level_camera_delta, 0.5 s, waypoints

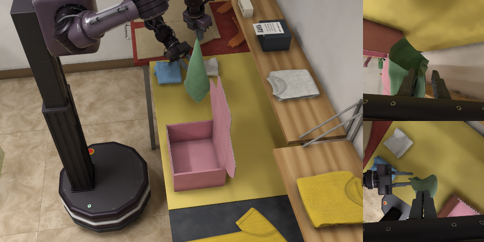R 67 996 1335, 14 98 15, 75 0 -67, 2. L 36 1210 1390, 61 41 -67, 74 0 67, 31. Base. Camera 1397, -1 75 66, 100 1 0

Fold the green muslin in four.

R500500500500500500498 L500500500500500500491 B500500500
